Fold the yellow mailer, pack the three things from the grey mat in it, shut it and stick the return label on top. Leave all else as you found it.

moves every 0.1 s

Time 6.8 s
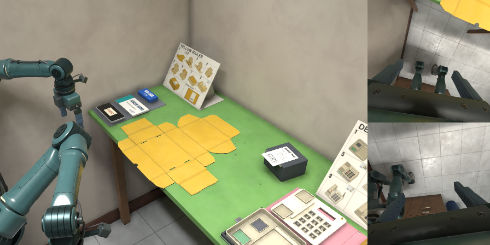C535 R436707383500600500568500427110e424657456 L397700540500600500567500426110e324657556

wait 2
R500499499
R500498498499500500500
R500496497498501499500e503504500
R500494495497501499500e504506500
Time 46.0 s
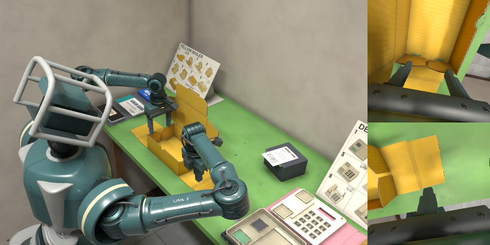C535 R515734497508600506561500420000e530678420 L476730569501600500419500441074e402678585

R549503486494500507500
R542502488495500506500
R526501493
hold
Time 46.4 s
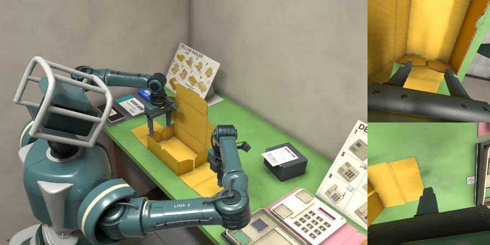C535 R531734492499600499561500421000e531681416 L476730569501600500419500441074e402678585

R501501501
hold
hold
hold
R501501502
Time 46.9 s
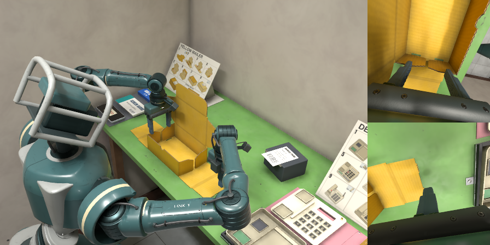C535 R532735491500600499561499421000e531681416 L476730569501600500419500441074e402678585

R501501503
hold
hold
hold
R502512503499498500500
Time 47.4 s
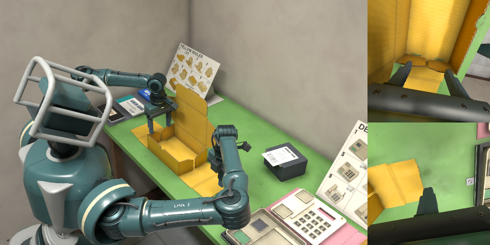C535 R532735492500600499561499421000e531681417 L476730569501600500419500441074e402678585

R503523504499497500500
R504529505500496500500
R504528505500496500500
R501522505
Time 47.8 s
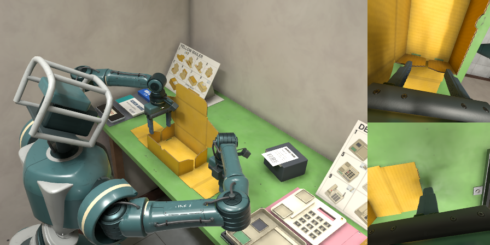C535 R533745493500600498565499424000e532685418 L476730569501600500419500441074e402678585

R499515505500499500500
R497508506
R495502508501500499500
R496496507505500494500
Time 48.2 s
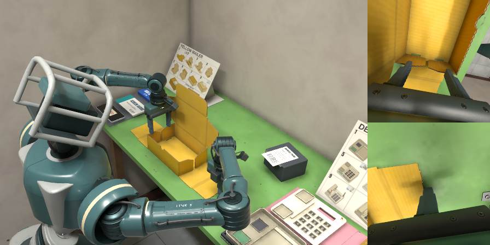C535 R532749495501600499565499424000e532687420 L476730569501600500419500441074e402678585

R497490505509500489500e498490488
R496482506512499486500
R494476509513499486500
R491470512512499487500
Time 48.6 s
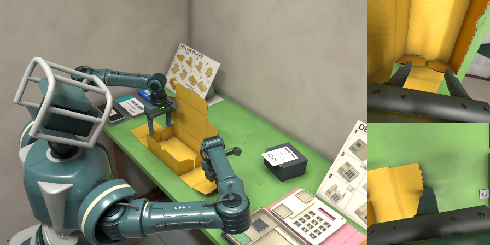C535 R531742497520597513565497424000e531683414 L476730569501600500419500441074e402679585

R489465515509499490514
R487462518505499494500
R485462521502499498527
R482466524
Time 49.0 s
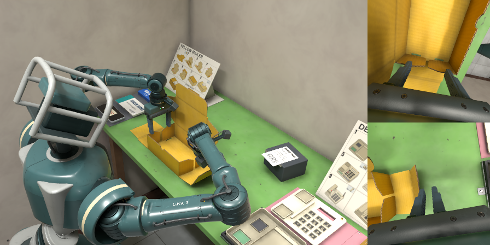C535 R527727503530593521565496424020e530676418 L476730569501600500419500441074e402679585

R480471527500500502524
R478480529497502507500
R478490529494505512522
R481501527491504513500e492495541
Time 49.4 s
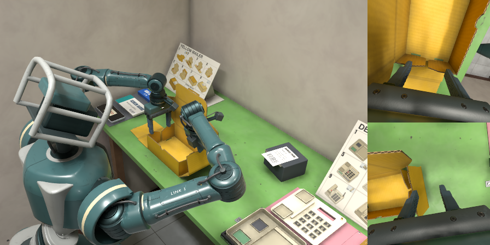C535 R518718514522596516563499422053e528671433 L476730569501600499419500441074e402679585

R483509525489502514520e492500539
R486513521489500514500
R487514520491500514506
R487517520497500510500
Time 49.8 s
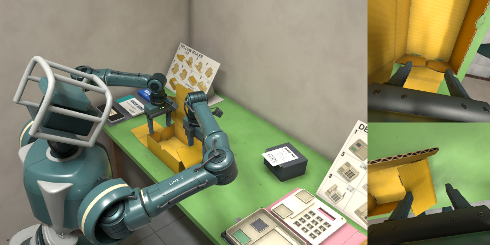C535 R511722523502600501562500421074e525673448 L476730569501600500419500441074e402678585

R486519520503500507500
R489519517507500506500
R491518514507500505497
R492515513505500503500
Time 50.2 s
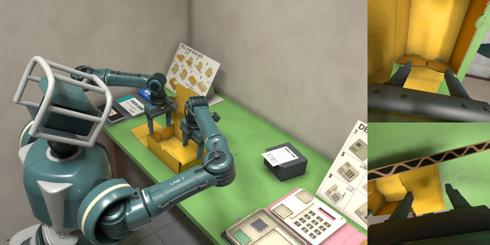C535 R506728529493600507561510422073e525679451 L476730569501600500419500441074e402678585

R492511512501500501496
R495510508497500498500
R499512504494500495493
R502514500493500494500
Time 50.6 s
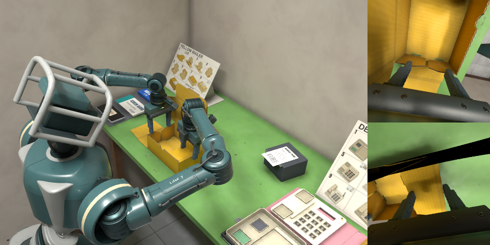C535 R503733533495600506561508421060e523680456 L476730569501600500419500441074e402678585

R503517498493500495492
R504516497495500497500
R504515496498500499487
R506511494
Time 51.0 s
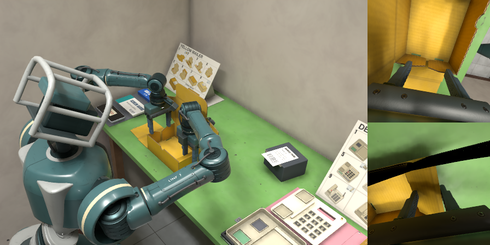C535 R504738531500600499562499421044e522681458 L476730569501600500419501441074e402678585

R506508494499500500490
R507504493499500500486
R507501493
R506500495
